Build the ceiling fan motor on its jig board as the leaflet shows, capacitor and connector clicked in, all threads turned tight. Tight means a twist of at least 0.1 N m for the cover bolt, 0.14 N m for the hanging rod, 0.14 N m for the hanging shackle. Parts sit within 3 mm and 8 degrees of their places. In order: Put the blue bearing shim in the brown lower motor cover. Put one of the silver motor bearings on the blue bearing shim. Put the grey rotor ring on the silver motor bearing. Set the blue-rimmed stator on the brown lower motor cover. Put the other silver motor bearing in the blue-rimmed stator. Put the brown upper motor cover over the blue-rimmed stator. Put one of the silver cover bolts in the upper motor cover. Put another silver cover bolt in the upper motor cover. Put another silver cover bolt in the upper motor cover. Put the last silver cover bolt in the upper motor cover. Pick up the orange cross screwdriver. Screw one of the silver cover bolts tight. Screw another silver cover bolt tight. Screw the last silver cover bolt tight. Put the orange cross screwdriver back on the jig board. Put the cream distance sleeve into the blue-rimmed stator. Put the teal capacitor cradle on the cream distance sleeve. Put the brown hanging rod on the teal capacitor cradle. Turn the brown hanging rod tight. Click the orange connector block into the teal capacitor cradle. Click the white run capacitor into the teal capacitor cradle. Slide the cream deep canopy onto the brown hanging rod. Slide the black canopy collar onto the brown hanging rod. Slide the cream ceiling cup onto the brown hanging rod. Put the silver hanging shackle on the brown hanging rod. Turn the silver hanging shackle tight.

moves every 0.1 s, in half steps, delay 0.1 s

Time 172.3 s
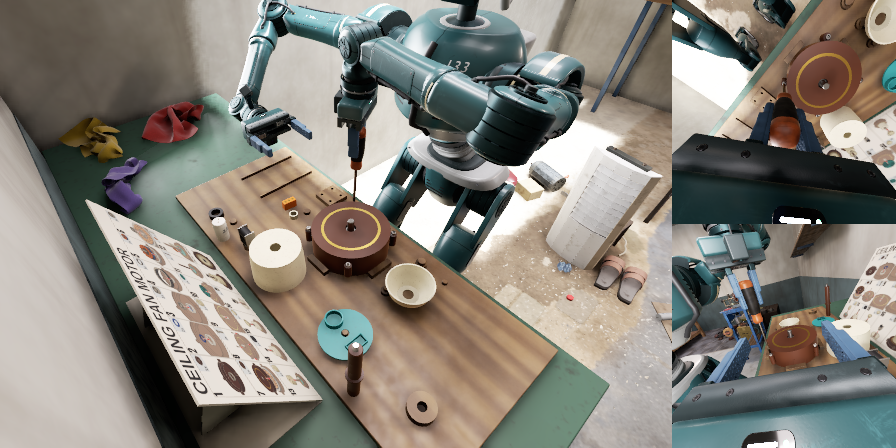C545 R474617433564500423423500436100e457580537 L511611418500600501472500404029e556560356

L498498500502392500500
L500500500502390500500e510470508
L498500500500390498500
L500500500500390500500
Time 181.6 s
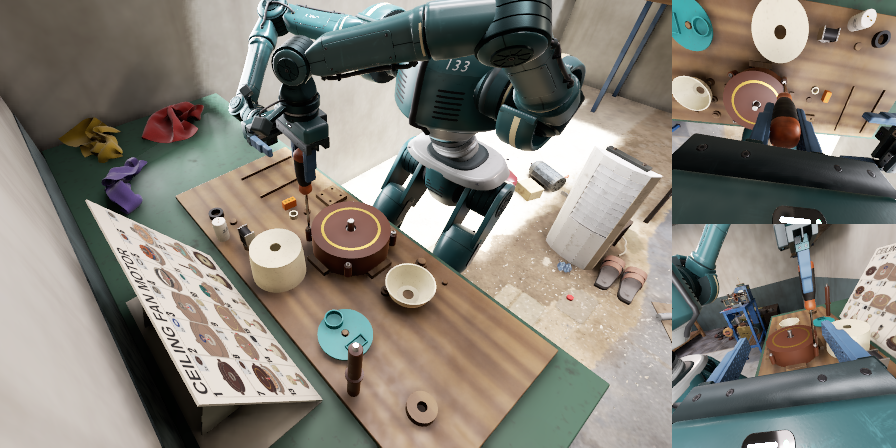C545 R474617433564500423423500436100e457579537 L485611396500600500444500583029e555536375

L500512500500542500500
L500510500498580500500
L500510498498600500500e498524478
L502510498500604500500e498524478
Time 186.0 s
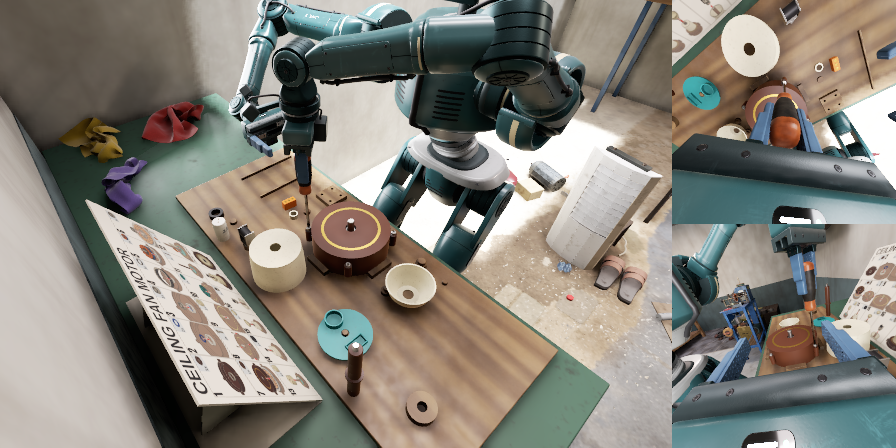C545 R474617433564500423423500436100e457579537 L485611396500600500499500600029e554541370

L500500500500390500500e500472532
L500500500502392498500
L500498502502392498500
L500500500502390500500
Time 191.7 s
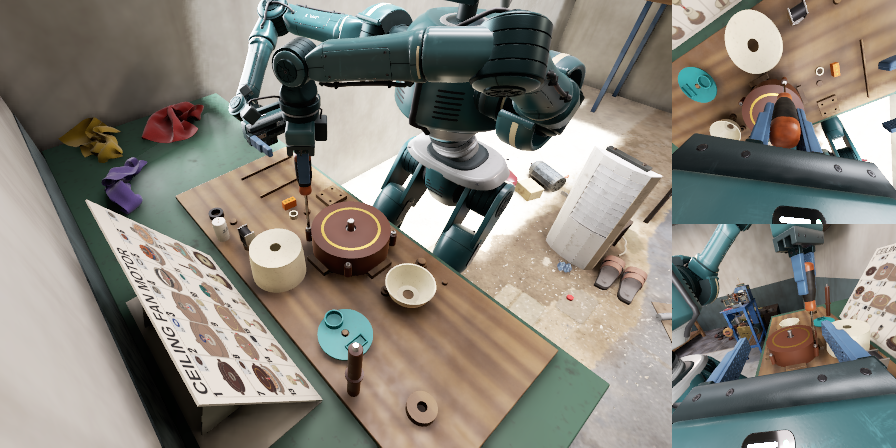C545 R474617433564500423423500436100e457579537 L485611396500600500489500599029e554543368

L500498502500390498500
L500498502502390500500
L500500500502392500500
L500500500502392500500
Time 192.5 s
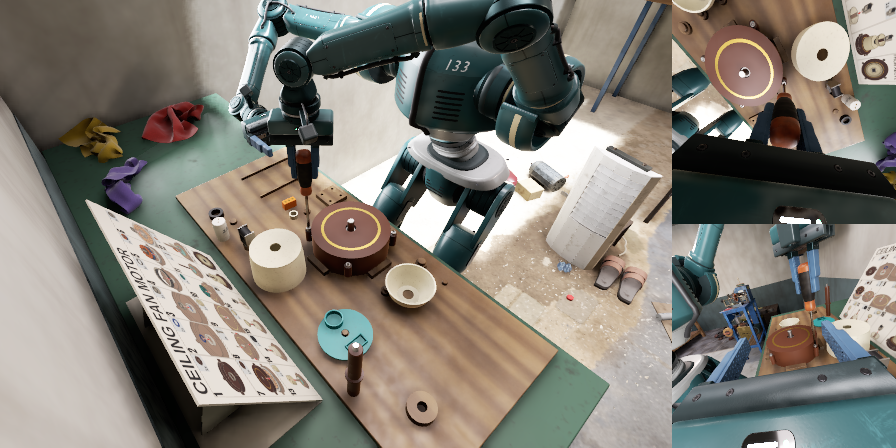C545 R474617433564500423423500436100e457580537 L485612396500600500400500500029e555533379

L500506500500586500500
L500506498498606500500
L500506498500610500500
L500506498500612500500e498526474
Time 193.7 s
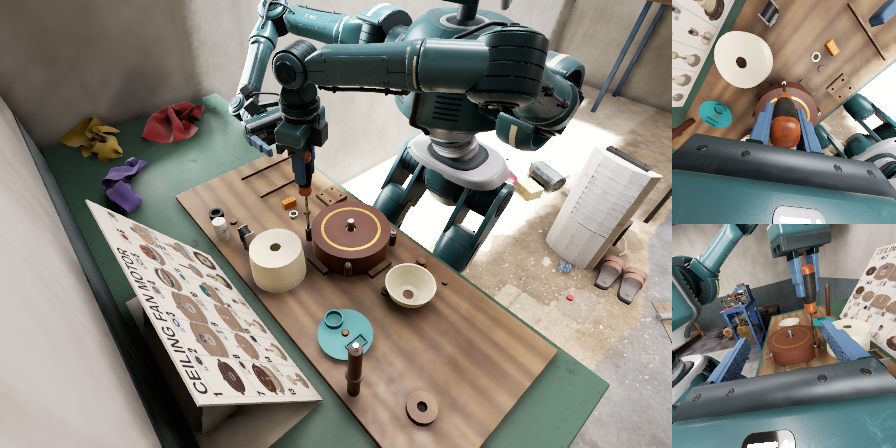C545 R474617433564500423423500436100e457580537 L485612397500600499546501589029e553547366

L502508498498612498500e494528486
L500508498498612498500e496526488
L500510496498610498500e496526488
L502510498498612500500e496526488
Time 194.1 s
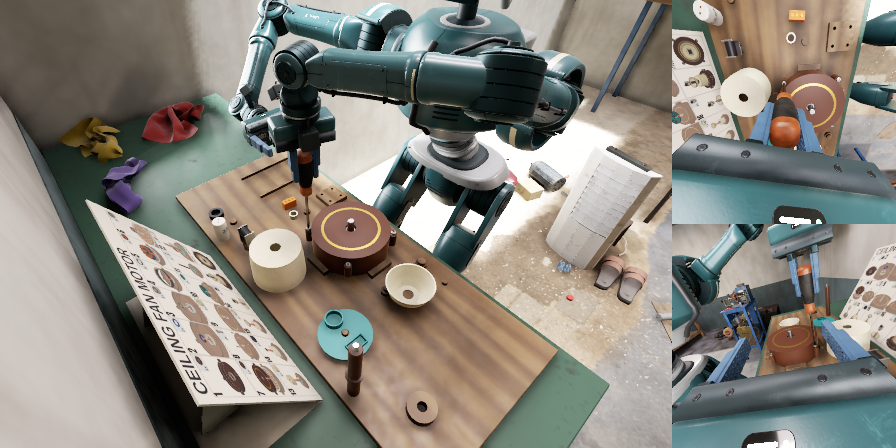C545 R474617433564500423423500436100e457579537 L485612397499600500596501530029e553552363

L502510498498612500500e496526488
L502510498498610498500e494524492
L500510498498610498500e494524492
L500510498498612498500e496524492
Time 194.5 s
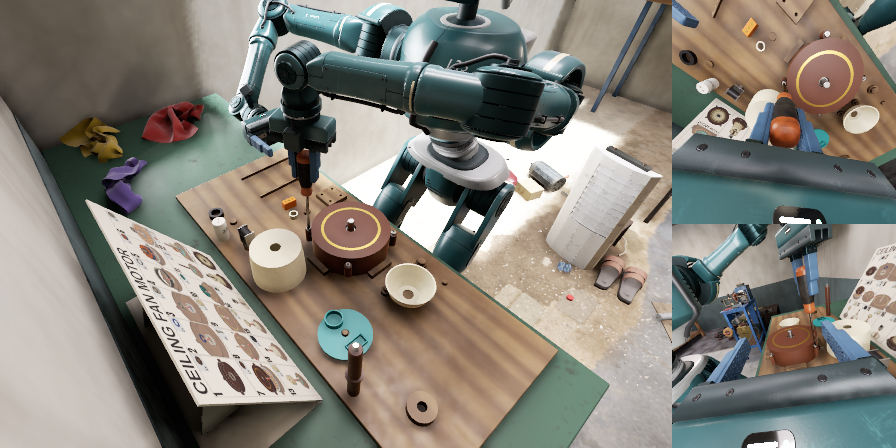C545 R474617433564500423423500436100e457579537 L485612397499600500588501453029e552556361

L502510498498612498500e494524494
L502510498498610498500e496522494
L502510498498602498500e496522494
L502510498500568498500e496516496
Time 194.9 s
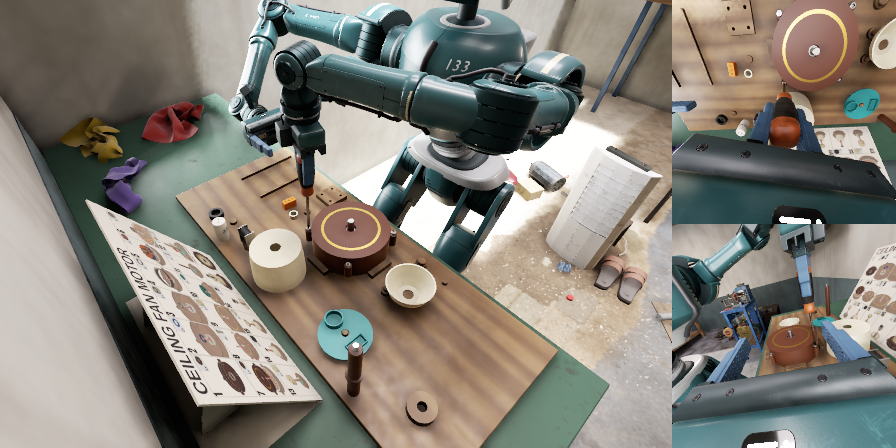C545 R474617433564500423423500436100e457579537 L485612397499600500530500404029e551560360

L502510496500528498500
hold
hold
L500500498
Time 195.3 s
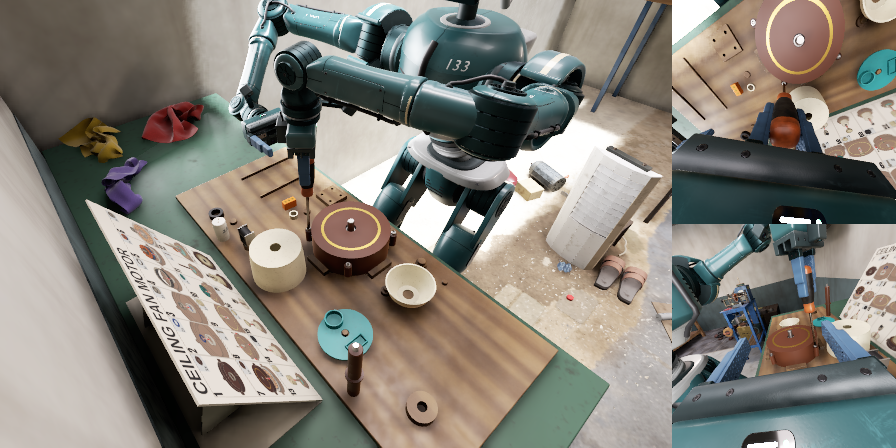C545 R474617433564500423423500436100e457579537 L485612397499600500500500400029e551562359

L500492498500496498500
L502490498500458498500
L502492500500418498500
L500498502500396498500
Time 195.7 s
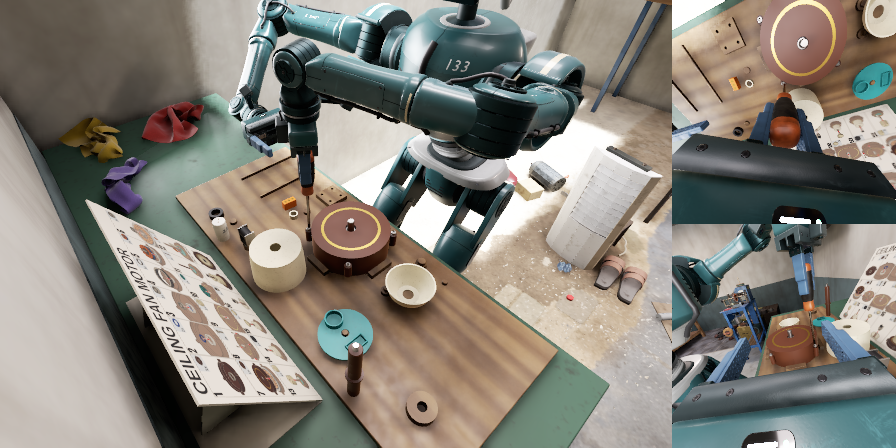C545 R474617433564500423423500436100e457579537 L485611396500600500520500402029e551561359

L498500500500390500500e504478508
L500500500502390500500
L502498500502390500500
L500500500502392500500e504478508
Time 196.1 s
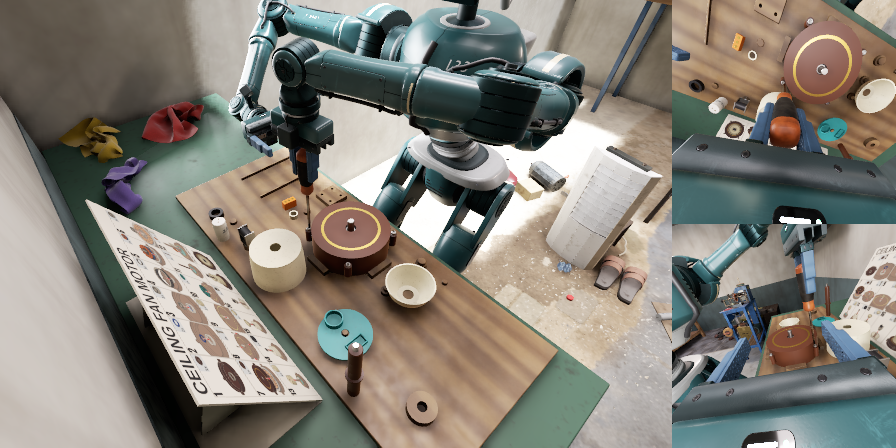C545 R474617433564500423423500436100e457580537 L485611396500600500583500445029e552557361

L498500500500392500500
L500500500500392500500
L500500500500390500500
L500500500502390500500e504476512
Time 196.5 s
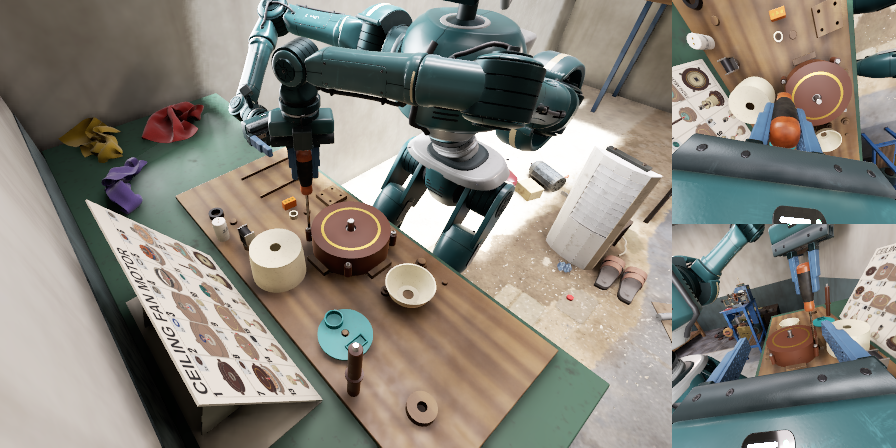C545 R474617433564500423423500436100e457579537 L485611396500600499598500519029e552553363

L500498500502390500500
L500498500502390500500
L500500500500390500500
L500500500500390500500e502472520
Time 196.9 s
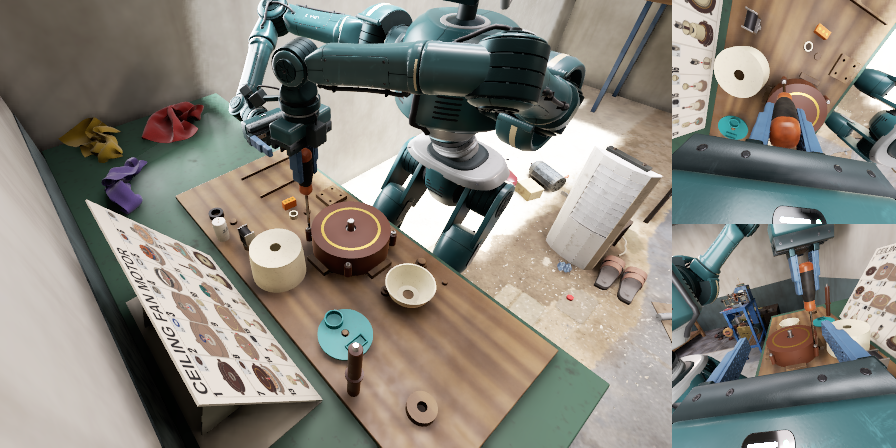C545 R474617433564500423423500436100e457579537 L485611396500600500554500584029e553548365

L500498502500392500500
L500498500502392500500
L500500500502392500500
L500500500502390500500e502474524
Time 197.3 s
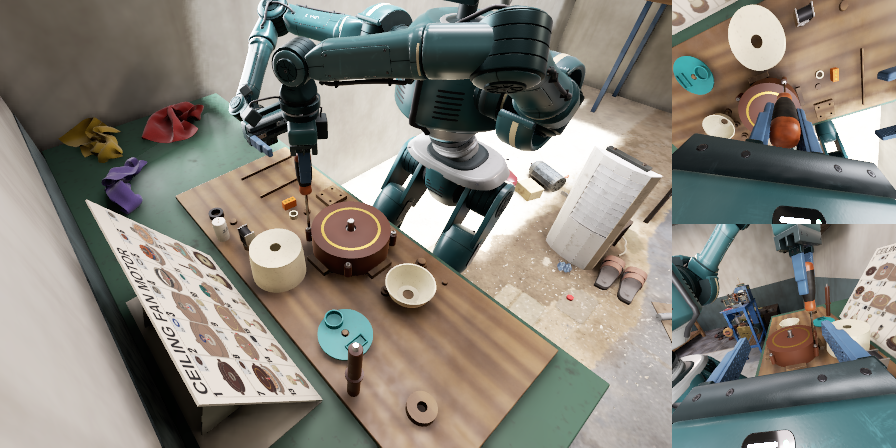C545 R474617433564500423423500436100e457579537 L485611396500600500479500598029e554543369

L500500502500392500500
L500500500500392500500
L500500500502390500500
L500498500502390500500e500474532
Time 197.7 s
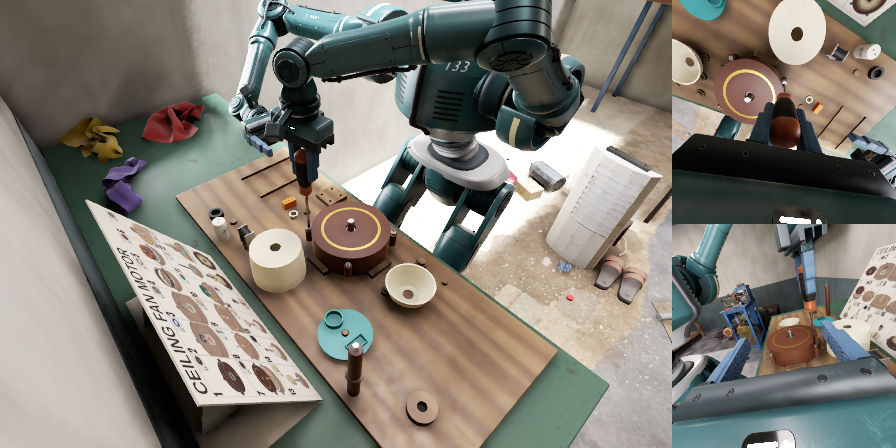C545 R474617433564500423423500436100e457580537 L485612396500600500415500553029e555537374

L500500500502398498500
L500506500500440500500
L498512500500488500500
L500510500500544500500
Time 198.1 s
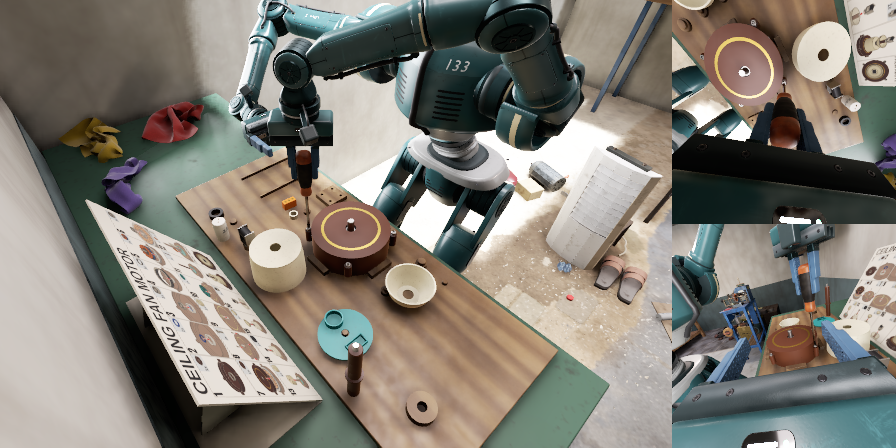C545 R474617433564500423423500436100e457579537 L485612396500600500400500500029e555533379

L500506500500584500500
L502506500500606500500
L502506498500610500500e498524472
L502506498498612500500
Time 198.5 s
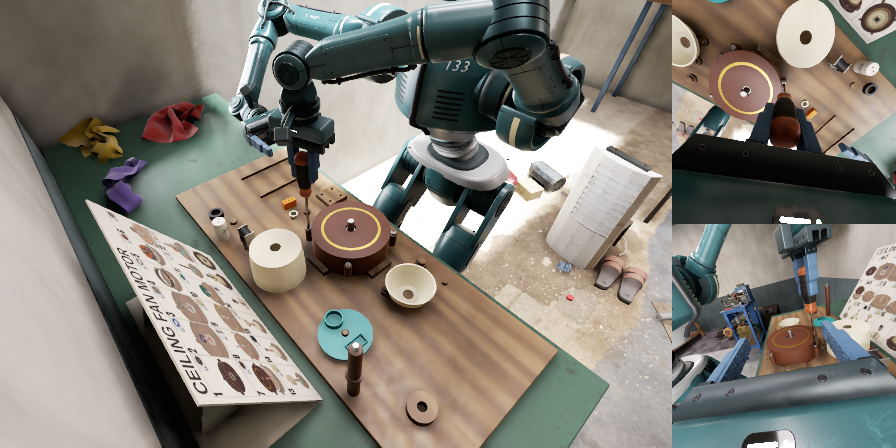C545 R474617433564500423423500436100e457579537 L485613396500600500417500555029e554537375

L502506498498612500500
L500506498498610498500
L500508498498610498500
L502508498498612500500
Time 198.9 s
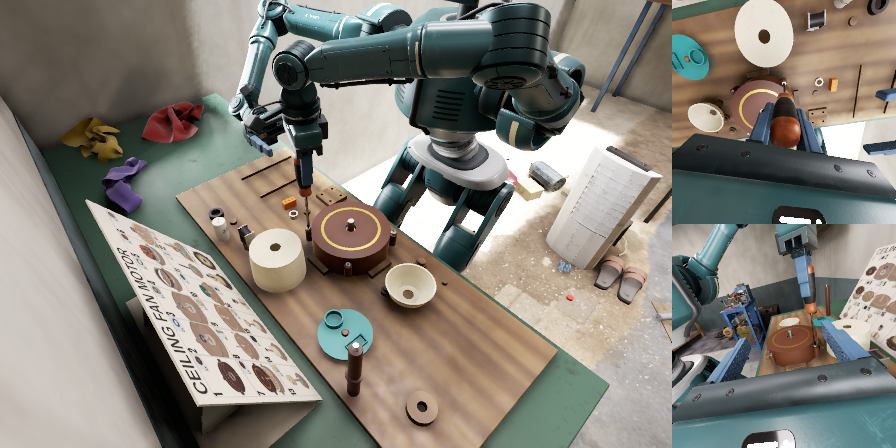C545 R474617433564500423423500436100e457579537 L485613397500600500480500598029e554542370

L502508498498612500500
L502508498498610500500e496524484
L500508498498612498500e496524486
L500508498498612498500e496526486
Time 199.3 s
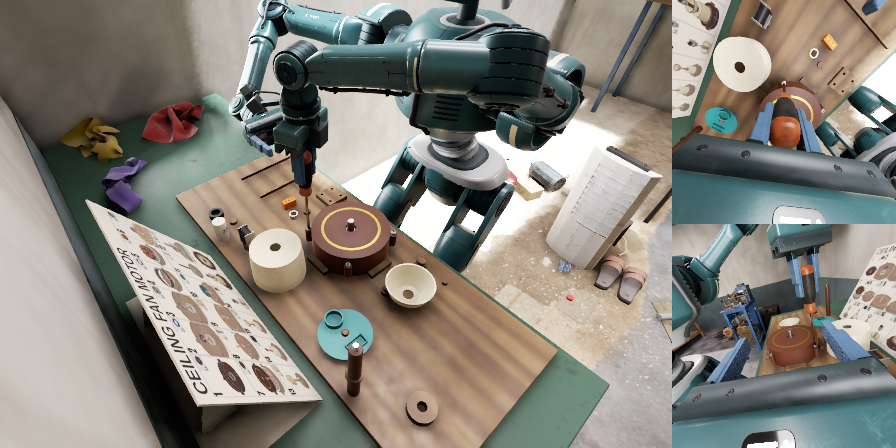C545 R474617433564500423423500436100e457579537 L485613397499600500555501583029e553547366

L500508496498610498500e496526486
L502508496498610500500e498526484
L502508498498610500500e498526486
L502508498498610498500e496526488
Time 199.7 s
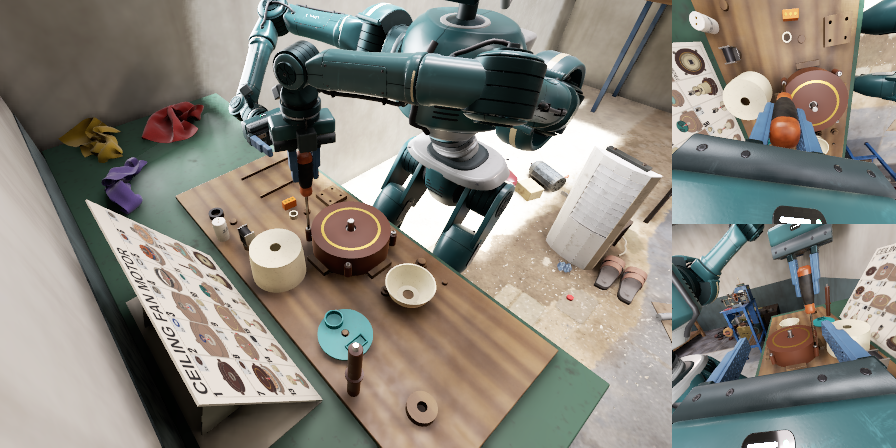C545 R474617433564500423423500436100e457579537 L485613397499600500598501520029e553552363

L500510498498612498500e496524490
L500510498498612498500
L502510498498612498500
L502510498498610498500
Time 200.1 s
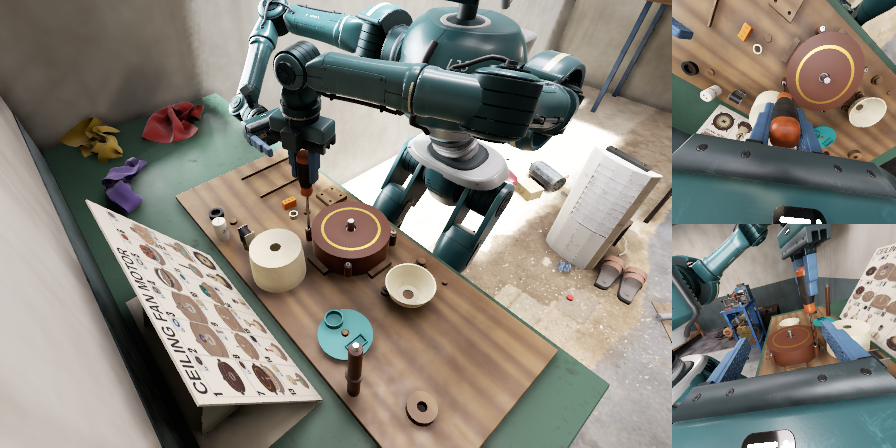C545 R474617433564500423423500436100e457579537 L485613397499600500583501444029e552556361

L502510498498610498500
L502510498500612498500
L502510496500602498500e496516496
L502510498500566498500
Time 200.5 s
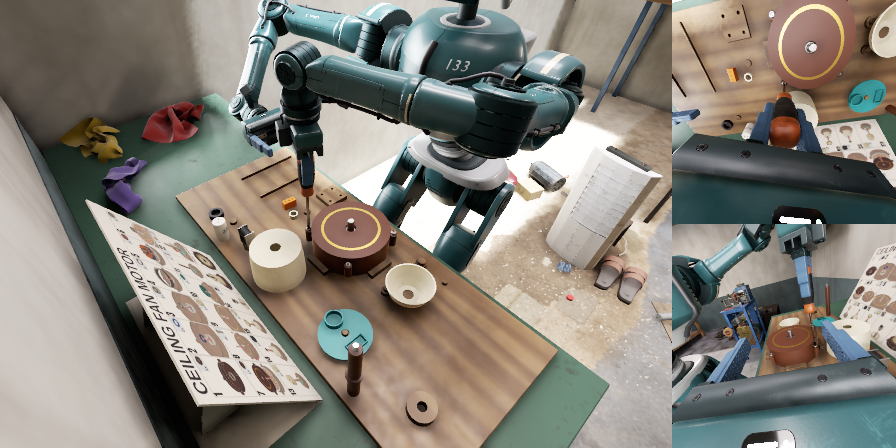C545 R474617433564500423423500436100e457579537 L485612397499600500520500402029e551561359

hold
L502510498500506498500
hold
hold
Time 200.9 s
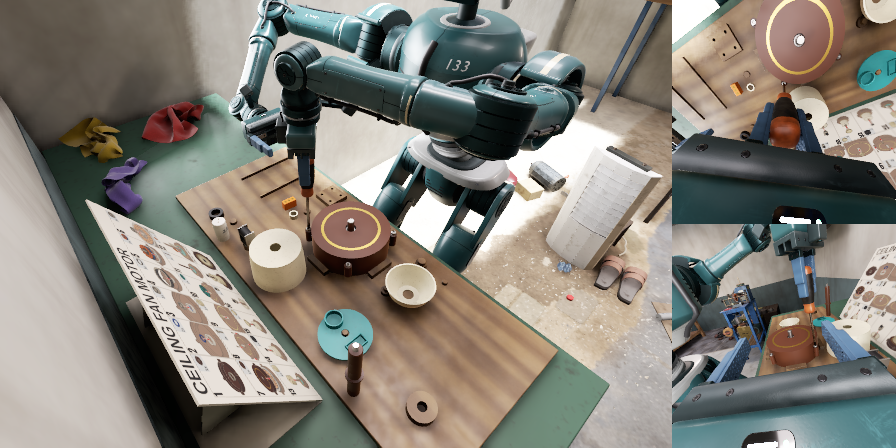C545 R474617433564500423423500436100e457579537 L485612396499600501500501400029e551561359

L502500500500502498500
L502492500500496498500
L500490500500460498500
L500492500500418498500
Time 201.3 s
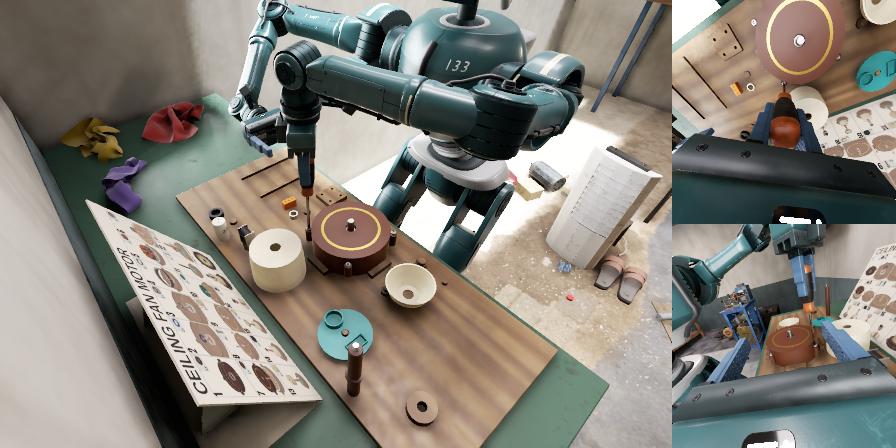C545 R474618433564500423423500436100e457579537 L485612396499600501504501400029e551561359

L500498500500396498500
L500500498502392500500e504478506
L500500500502390500500
L500498500500388500500
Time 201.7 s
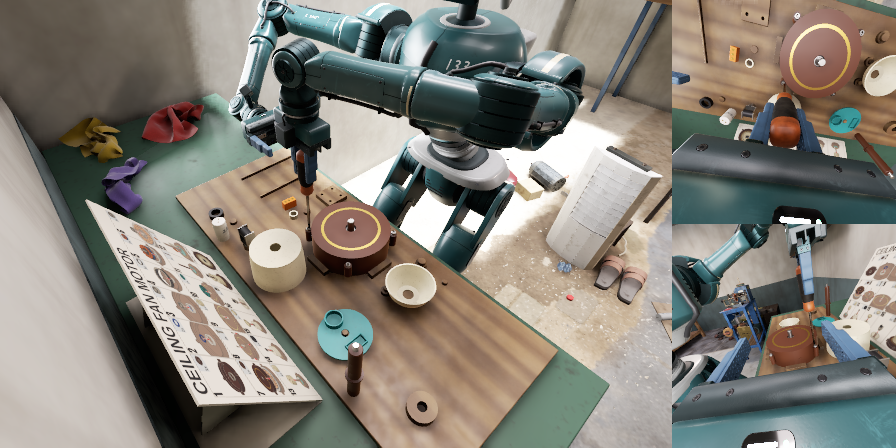C545 R474617433564500423423500436100e457579537 L485611396500600500570500429029e552558360

L500500500500390500500
L500500500502392500500
L500500500502390500500e504478510
L500498500502390500500
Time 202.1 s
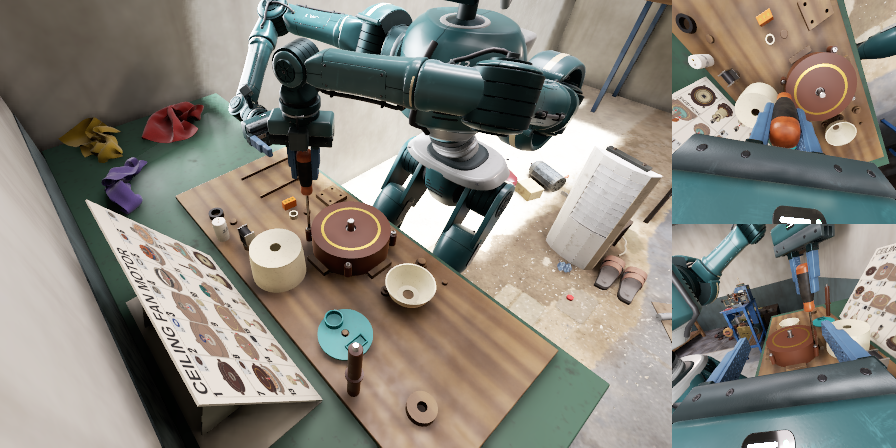C545 R474617433564500423423500436100e457579537 L485611396500600500600500500029e552554362

L500498502500390500500
L500500500500392500500e504474514
L500500500500390500500
L500498500502390500500
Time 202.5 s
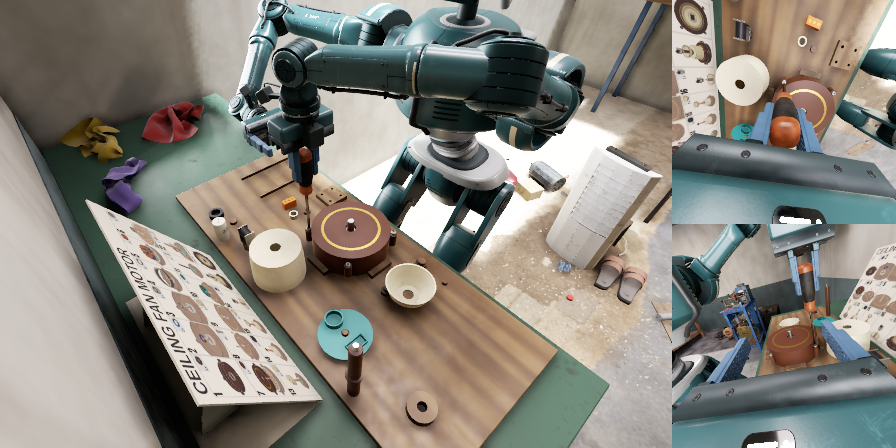C545 R474617433564500423423500436100e457579537 L485611396500600499570500571029e553549364

L500500500502390500500
L500500500502390500500e504472520
L500500500502390500500
L500498500500392500500
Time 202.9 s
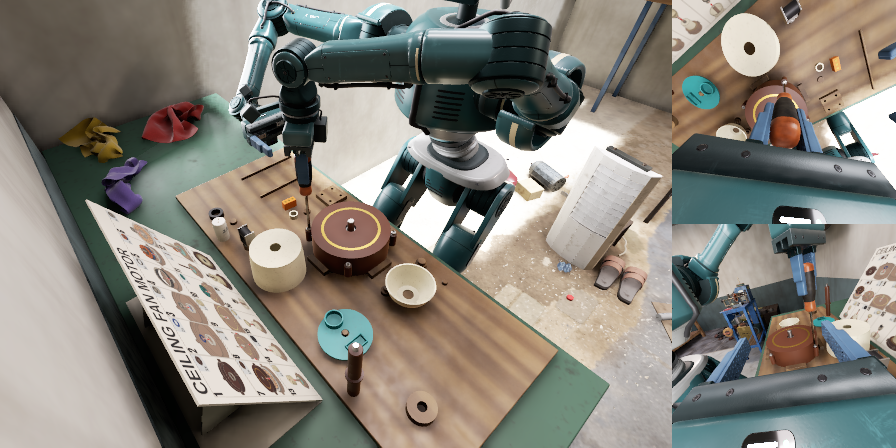C545 R474617433564500423423500436100e457579537 L485612396500600500498500600029e554544368

L500500500500390500500
L500500502502390500500
L500500502502390500500e502472530
L500498500502390498500
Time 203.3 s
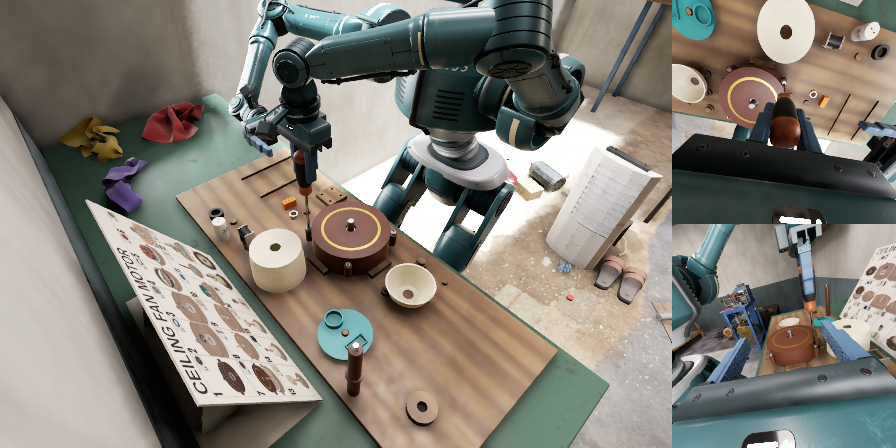C545 R474617433564500423423500436100e457579537 L485612396500600500428500569029e554539372

L498498500502390498500
L498500500500400500500
L500506500500438500500
L500512500500488500500
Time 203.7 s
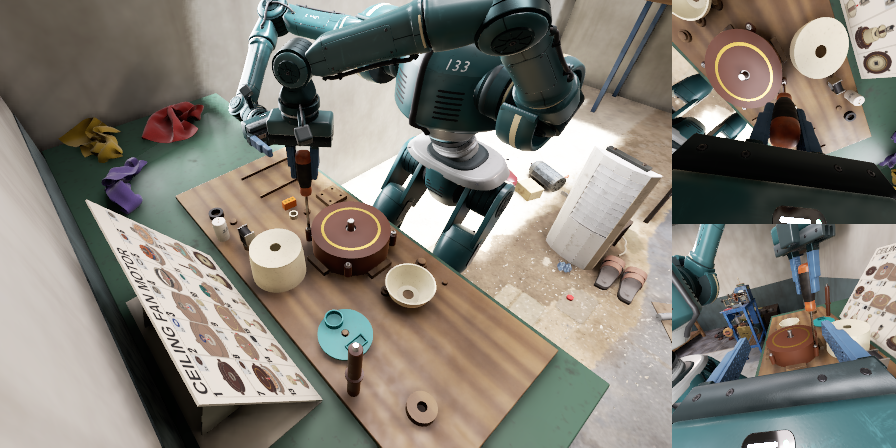C545 R474617433564500423423500436100e457579537 L485612396500600500400500503029e554534379

L500512500500544500500
L502506500500584500500
L502506500498606500500e500522472
L502506498498610500500
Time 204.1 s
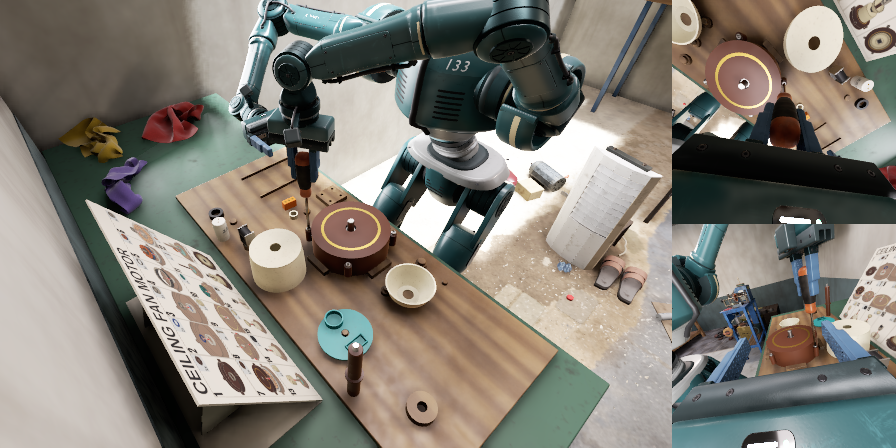C545 R474617433564500423423500436100e457579537 L485613396500600500408500538029e554536376

L500506498498610500500
L500506498500610498500
L500506498500610498500
L502506498498610500500e498524478
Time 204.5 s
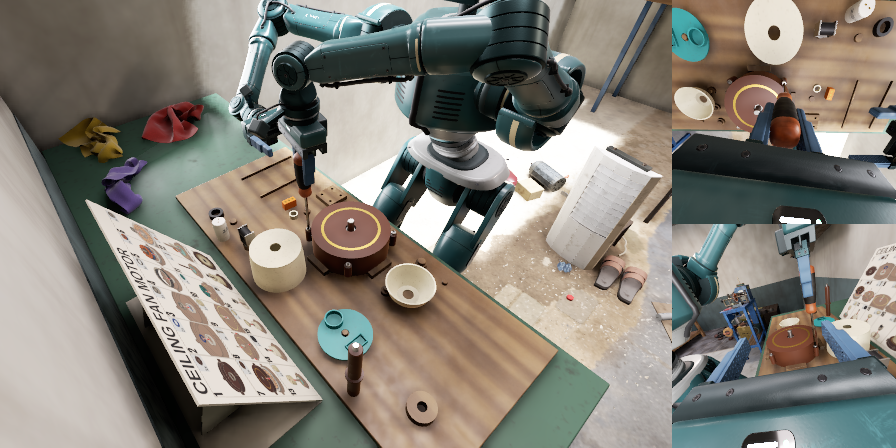C545 R474617433564500423423500436100e457579537 L485613397500600500461500592029e554541371

L502508498498612500500
L502508498498610500500
L502508498498610500500
L502508498498612500500
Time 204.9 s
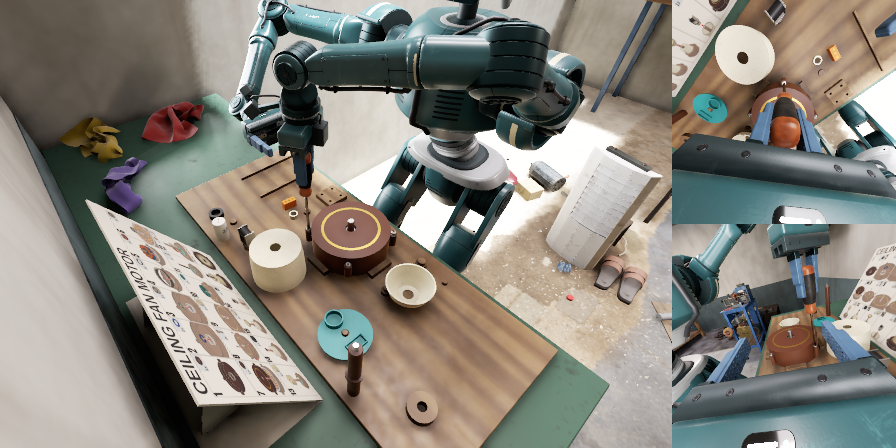C545 R474617433564500423423500436100e457579537 L485613397500600499538501593029e553546367

L500508498498612498500e496524488
L500508496498610498500e496522490
L500508498498612498500e496524488
L502508498498612500500e496526486
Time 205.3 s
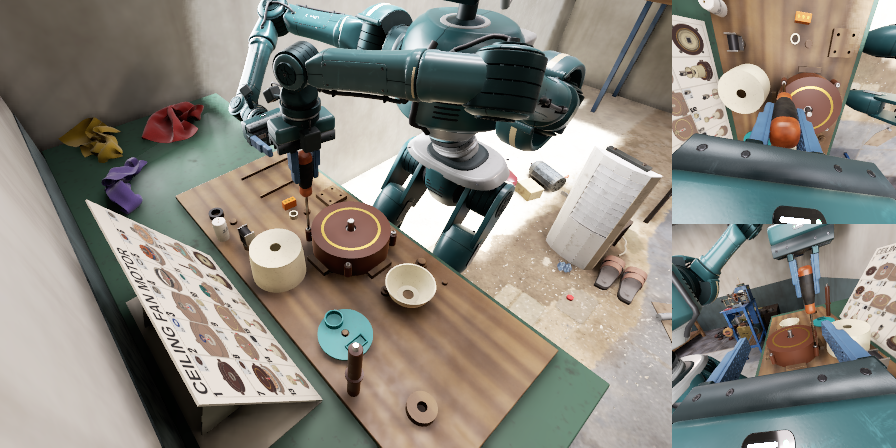C545 R474617433564500423423500436100e457579537 L485613397499600500592501539029e553551364

L502508498498612500500e496526488
L500508498498612498500e496526490
L500510498498610498500e494524492
L500510498498610498500e496524492
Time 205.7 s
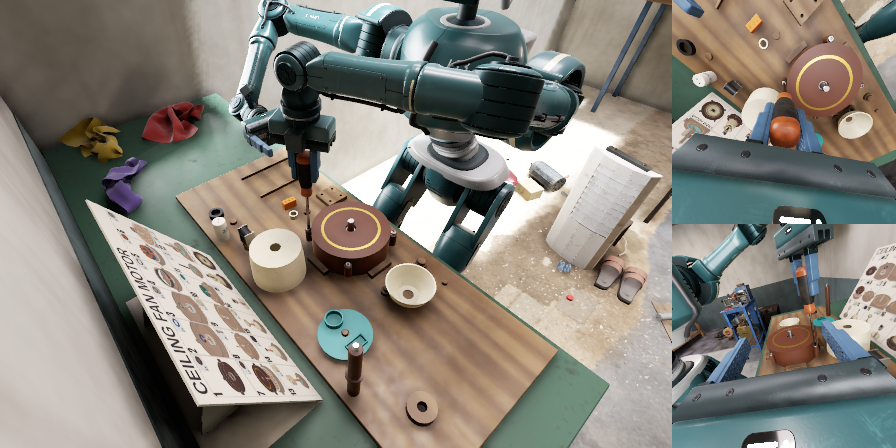C545 R474617433564500423423500436100e457579537 L485613397499600500592501462029e552555361

L502510498498610498500e496524492
L502510498498610498500e496524492
L502510498500610498500e496522492
L502510498500604498500e496520494
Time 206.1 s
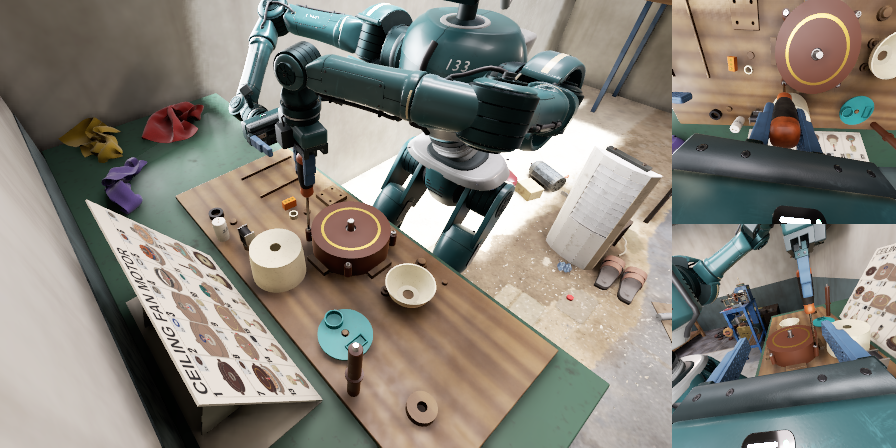C545 R474617433564500423423500436100e457579537 L485613397499600500539500408029e551559360

L502510498500568498500
hold
hold
hold
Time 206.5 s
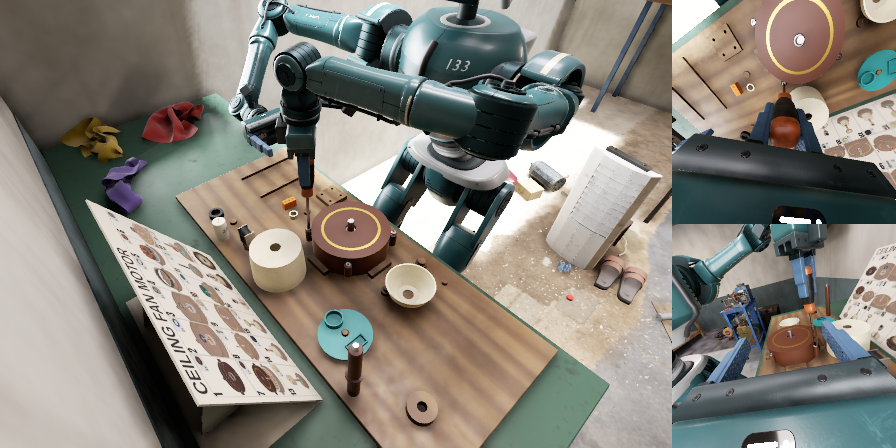C545 R474617433564500423423500436100e457579537 L485613397499600500500500400029e551561359

L502500498500502498500
L502492498500496498500
L502490498500460498500
L502492500500418498500
L500498502500396498500
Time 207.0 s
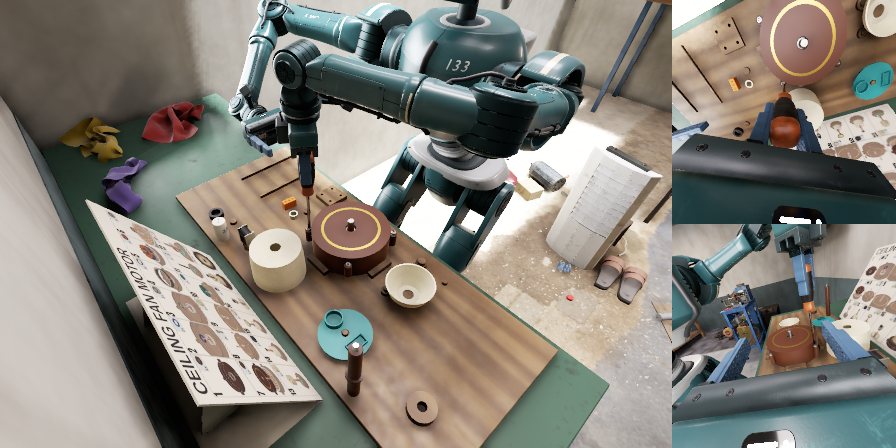C545 R474617433564500423423500436100e457579537 L485611396499600500519500402029e551560359

L498498500502390500500e504478508
L498498500502390500500
L500500500500388500500
L500500500500390500500
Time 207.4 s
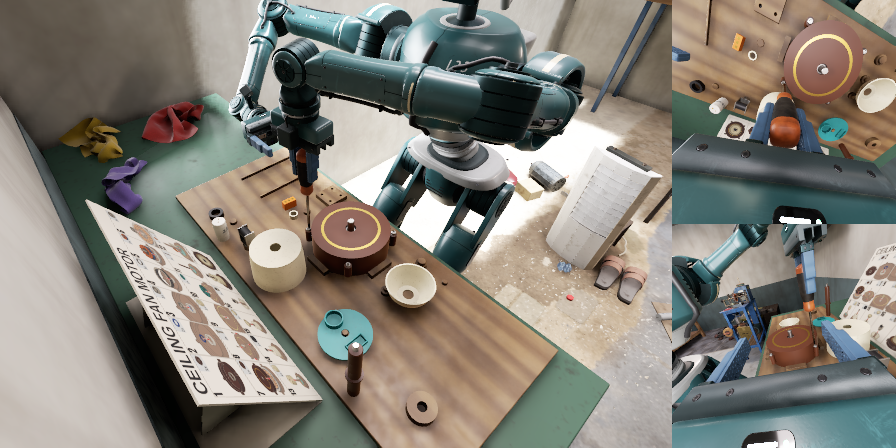C545 R474617433564500423423500436100e457580537 L485611396500600500583500444029e552557361

L500500500502392500500e506476508
L500500500502392500500
L500500500500390500500
L500500500500390500500
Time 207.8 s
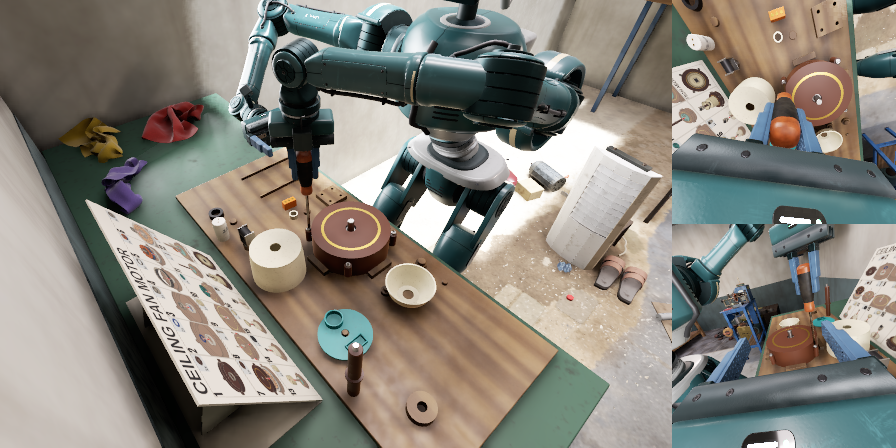C545 R474617433564500423423500436100e457579537 L485612396500600500598500519029e553552363

L500498500502390500500
L500500500502390500500e504474516
L500500500502390500500
L500498502500390500500
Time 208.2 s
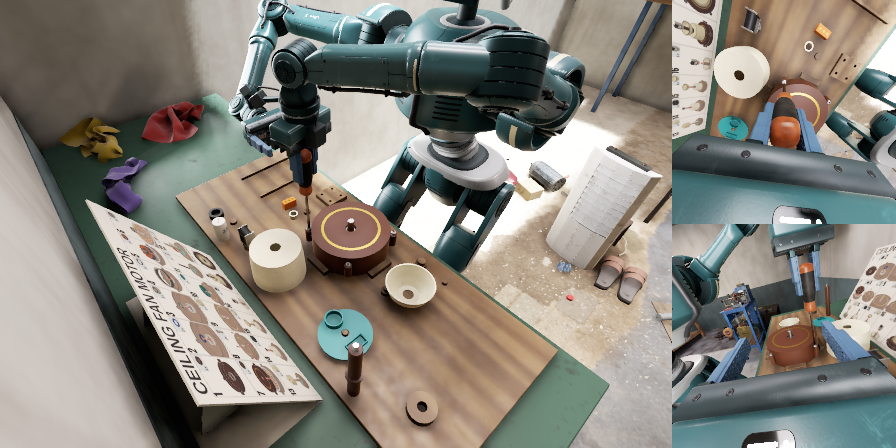C545 R474617433564500423423500436100e457579537 L485612396500600500555500584029e553548365

L500498500500392500500
L500498500502390500500
L500500500502390500500e502472522
L500500500502392500500
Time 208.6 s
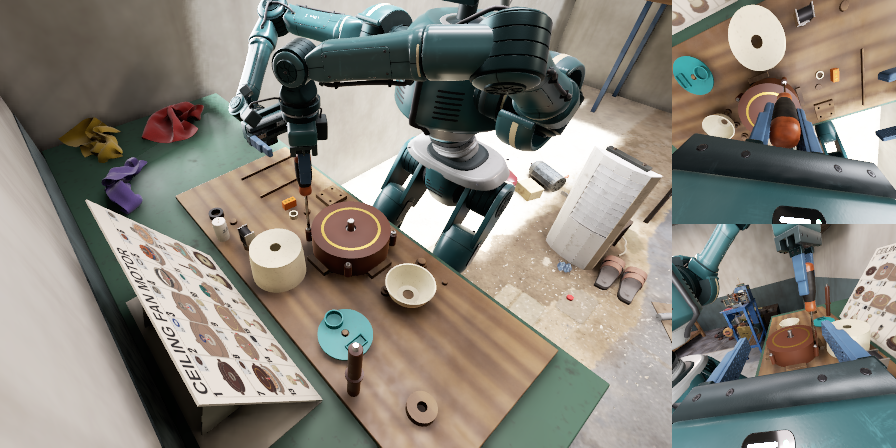C545 R474617433564500423423500436100e457579537 L485612396500600500479500598029e554543369

L500500502500390500500
L500500502502390500500
L500500500502390498500e500474534
L500498500502390498500
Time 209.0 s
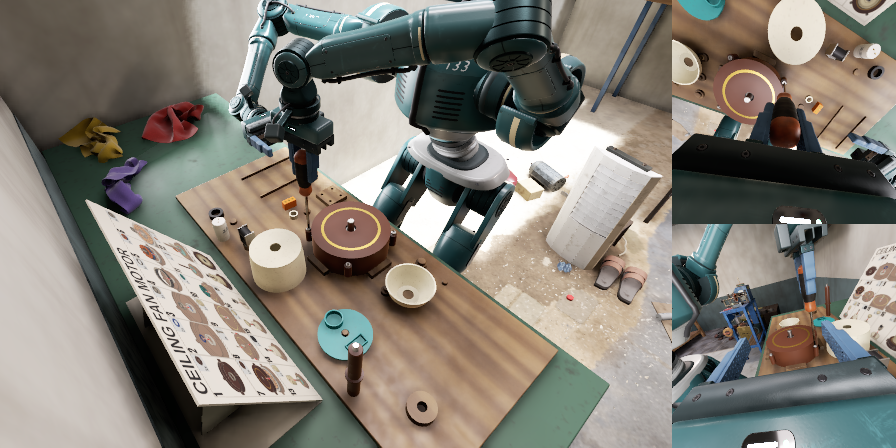C545 R474617433564500423423500436100e457579537 L485612396500600500416500554029e554537374

L498500500500398500500
L500506500500438500500
L500512500500486500500
L500510500500542500500
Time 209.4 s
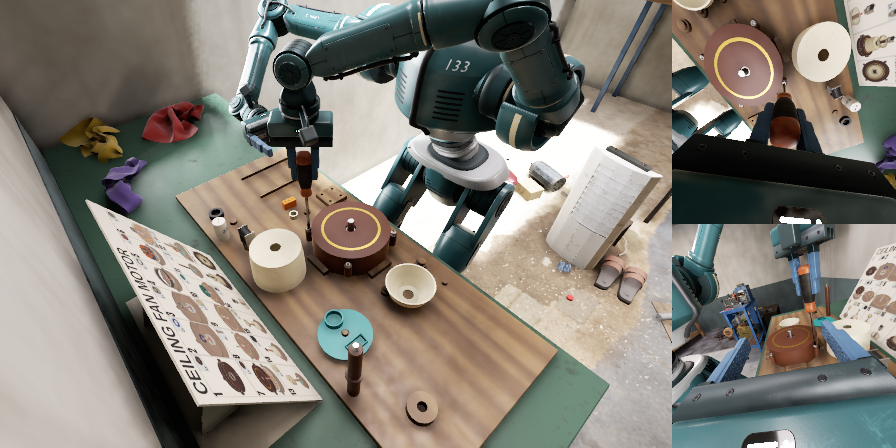C545 R474617433564500423423500436100e457579537 L485613396500600500400500500029e554533380

L502506500500582500500
L502506498500602500500
L502506498498606500500
L500506500498608500500
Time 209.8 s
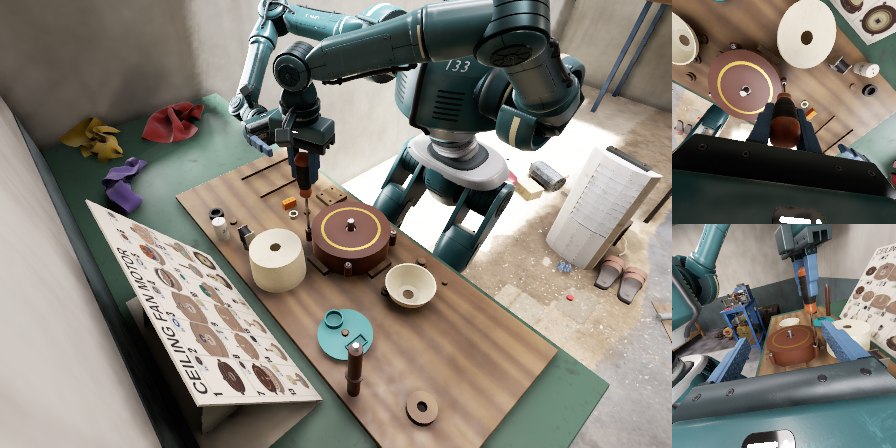C545 R474617433564500423423500436100e457579537 L485613396500600500416500554029e554537375

L500506498498608500500e496524476
L500506498500608498500
L502506498498606500500
L502506498498606500500
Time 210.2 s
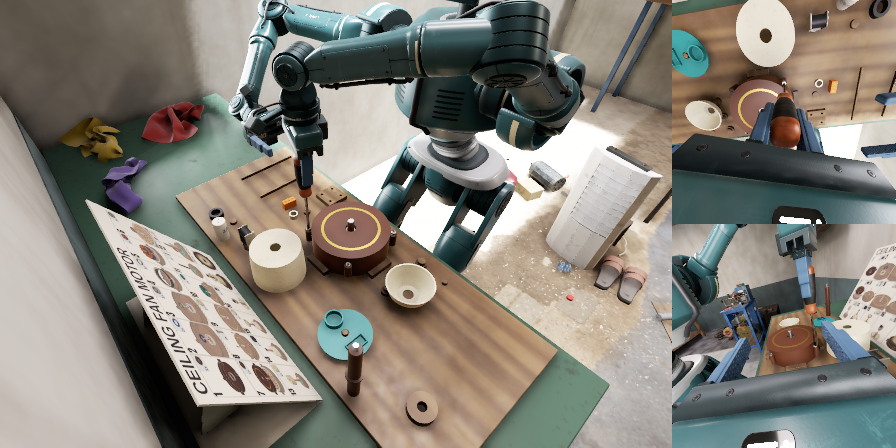C545 R474617433564500423423500436100e457579537 L485613396500600500476500597029e554542370

L502508498498608500500
L500508498498606498500
L500508498498606498500e496524486
L500508496498608498500e498524486
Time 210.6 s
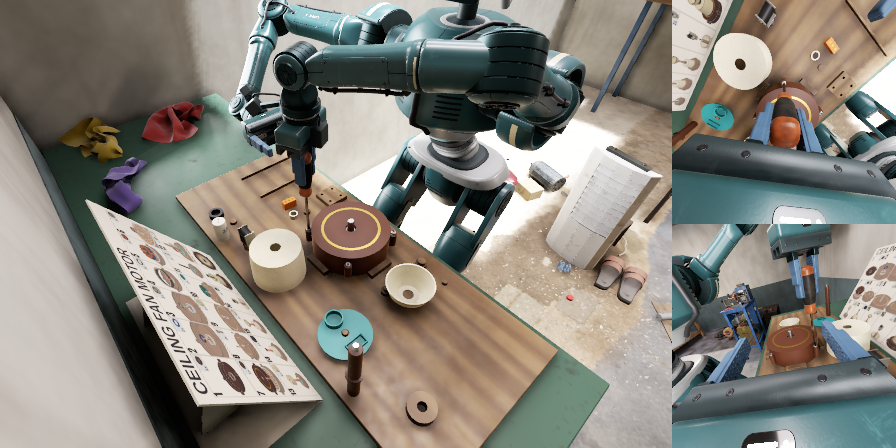C545 R474617433564500423423500436100e457579537 L485613397500600499549501587029e553547366

L502508498498604500500e498522486
L502508498498580500500e498518490
L502508498500554498500
L500508496500540498500
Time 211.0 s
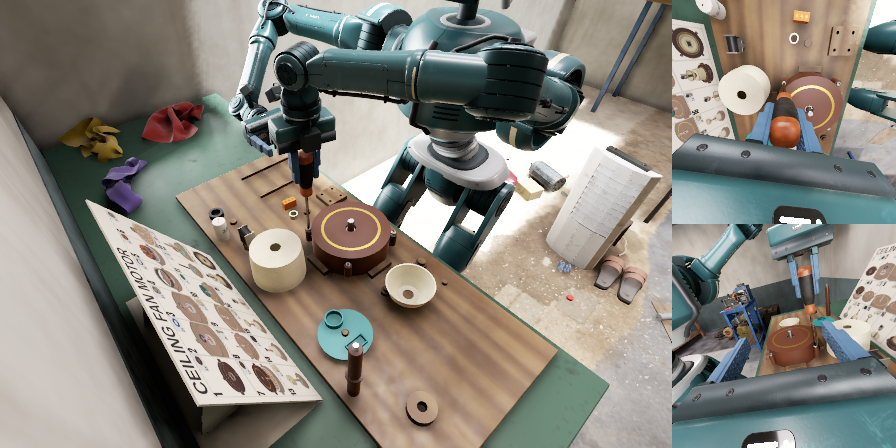C545 R474617433564500423423500436100e457579537 L485613397499600499591501541029e553551364

L500508498500538498500
L502508498498538498500
L502508498498538500500
L502508498500538498500
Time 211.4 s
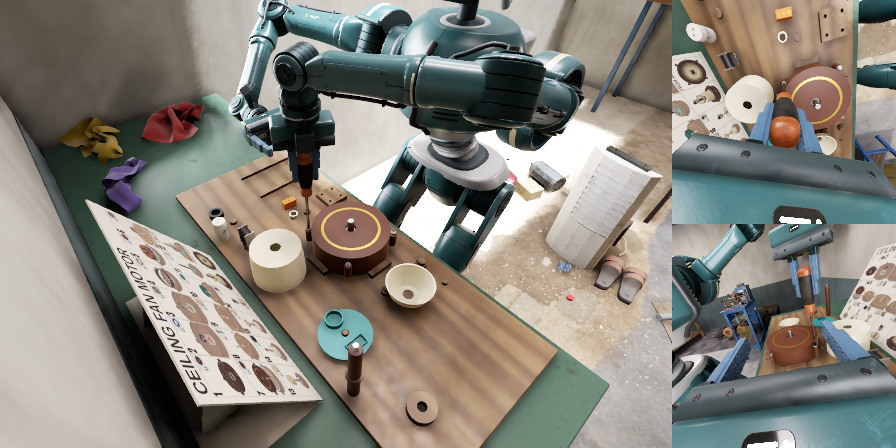C545 R474617433564500423423500436100e457579537 L485613397499600500599501516029e552553363

L500508498500538498500
L500508498498538498500
L502508500498536498500
L502508498498530498500
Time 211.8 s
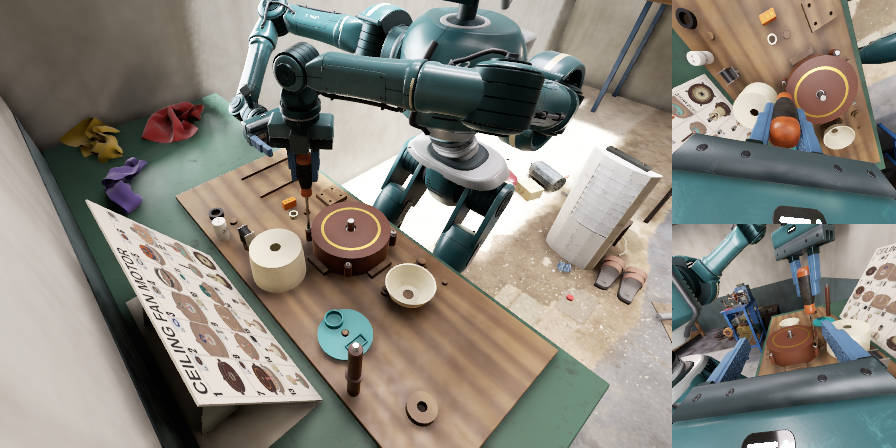C545 R474617433564500423423500436100e457579537 L485613396499600500600501491029e552554362

L500500500500496500500
hold
hold
hold
